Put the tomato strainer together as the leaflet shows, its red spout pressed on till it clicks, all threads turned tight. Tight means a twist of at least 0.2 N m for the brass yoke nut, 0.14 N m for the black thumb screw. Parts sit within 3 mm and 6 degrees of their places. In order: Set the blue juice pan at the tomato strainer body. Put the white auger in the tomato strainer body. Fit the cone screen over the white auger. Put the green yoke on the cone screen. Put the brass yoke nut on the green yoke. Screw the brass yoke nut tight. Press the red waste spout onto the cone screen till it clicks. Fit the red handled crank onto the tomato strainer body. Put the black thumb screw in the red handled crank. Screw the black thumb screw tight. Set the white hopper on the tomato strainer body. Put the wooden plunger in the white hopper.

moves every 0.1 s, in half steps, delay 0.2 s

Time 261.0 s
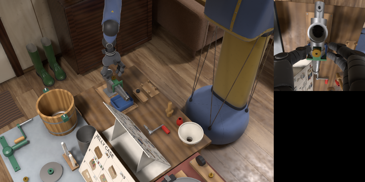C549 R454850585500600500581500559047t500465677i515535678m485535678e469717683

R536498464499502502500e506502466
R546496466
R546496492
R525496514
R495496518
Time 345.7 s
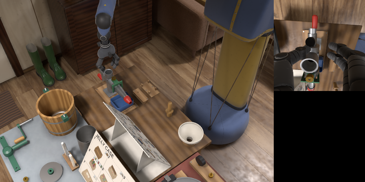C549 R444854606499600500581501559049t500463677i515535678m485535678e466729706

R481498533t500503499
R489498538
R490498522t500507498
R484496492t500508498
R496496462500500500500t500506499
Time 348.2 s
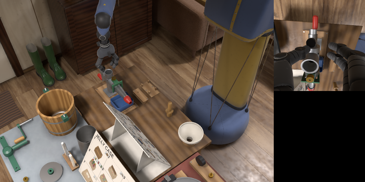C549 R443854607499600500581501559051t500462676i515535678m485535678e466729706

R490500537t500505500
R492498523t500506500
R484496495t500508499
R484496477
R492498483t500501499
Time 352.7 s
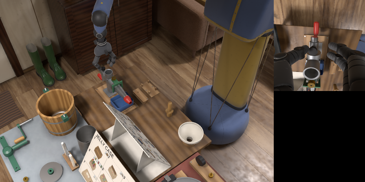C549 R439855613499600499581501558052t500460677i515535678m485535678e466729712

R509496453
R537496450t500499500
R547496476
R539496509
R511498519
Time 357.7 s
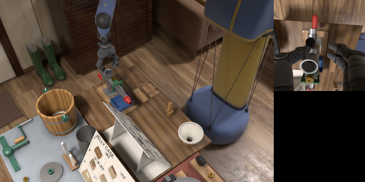C549 R444855607499600499581501559050t500463677i515535678m485535678e466730707

R481498533t500503500
R489498538
R492498523t500507499
R484496495t500508499
R484496477t500506499
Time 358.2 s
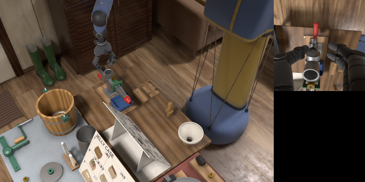C549 R438855613499600499581501559051t500461677i515535678m485535678e466730712

R492496483t500501499
Rt500498500
hold
hold
hold
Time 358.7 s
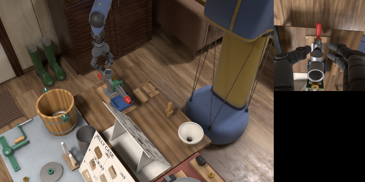C549 R436855610500600500581501558047t500465676i515535678m485535678e466730708

R502498482t500504500i500496500m500496500e499502476
R504500469500494500500e500498464
R504498476500460500500t500504500i500496500m500496500
R505496492500422500500t500504500i500496500m500496500
R504494501500406500500t500504500i500496500m500496500
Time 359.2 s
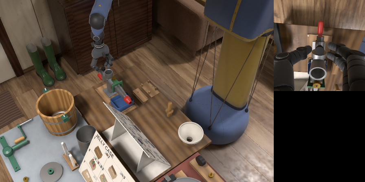C549 R436856606500600500573500568040t500468676i515531678m485531678e466729703

R504496501500410500500i500498500m500498500e502480489
R504496501500444500500t500511497i500491498m500491498
Rt500503500i500498500m500498500
Rt500509497i500492498m500492498
Rt500494502i500503501m500503501
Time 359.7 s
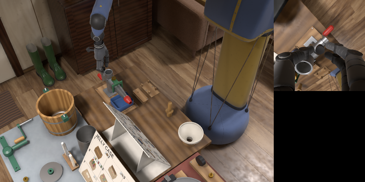C549 R436855606500600500521500598024t500478675i515524677m485524677e467724701

Rt500500501i500499501m500499501
Rt500496502i500498502m500499502
Rm500497501
Ri500495500m500495500
Ri500494500m500494500
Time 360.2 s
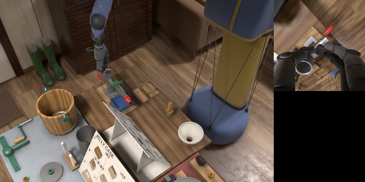C549 R436855606500600500522500598024t500475676i515522678m485522678e467724702

Rt500499500i500494500m500495500
Rt500501500i500499500m500499500
Rt500508497i500495497m500495497
Rt500518493i500487494m500487494
Rt500526488i500479491m500479491
R504496498499504502500t500526488i500478490m500478490
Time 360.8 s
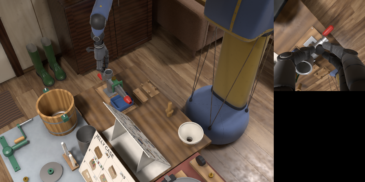C549 R436856606500600500522500598015t500479675i515516677m485517677e467724702

R503494499499534502500m500478490
R503494499500564500500
R501494498500578500500e498522503
R503494499500582500500m500477490
R503494499500582500500
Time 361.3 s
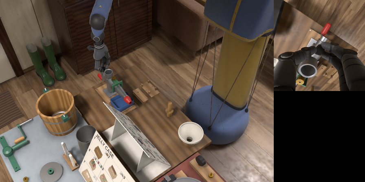C549 R436856606500600500557500582013t500481675i515515677m485517677e466728703

R503494499500582500500
R504494498500582500500e498522506
R505494496499578502500t500525488i500483492
R504494493499550502500i500486493m500474489
Ri500489494m500473488
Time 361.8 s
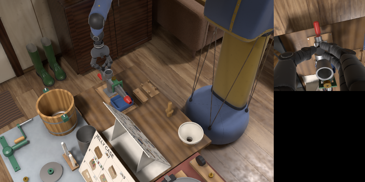C549 R436856607500600500598500521011t500481675i515509676m485519678e466733706

R504494491500504500500t500525488i500489495m500471488
hold
Rt500519491i500492496m500478491
Rt500507498i500497499m500492498
Rt500499500i500501500m500501500
Rt500498500i500502500m500502500
Rt500497500i500504500m500502500
Rt500496500i500505500m500503500
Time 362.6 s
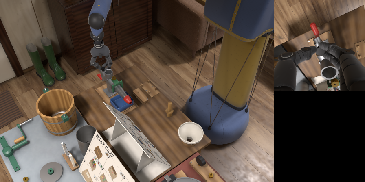C549 R436856608500600500599500514013t500480675i515509676m485522678e466734706

Rt500490501i500520501m500508500
R507492490t500492501i500524501m500509499
Rt500495501i500526502m500505500
Ri500511501m500501500
Ri500500501
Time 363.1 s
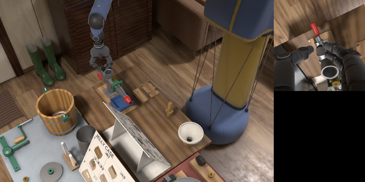C549 R436855606500600499599500514036t500470676i515528677m485530678e466734705

Ri500495501
Rt500499500
hold
hold
R503472499t500495500i500504500m500505500
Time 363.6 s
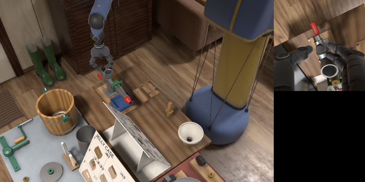C549 R436855606500600499599500514039t500469676i515530678m485530678e466734705

R507446497t500487500i500513500m500513500e502462497
R524440482499502502500t500479500i500521500m500520500e504446483
R544450462497504501500t500475500i500525500m500525500e503464473
R564472442497504501500t500474500i500527500m500527500e501492465
R575488429494506501500t500478500i500527499m500527499e501500458
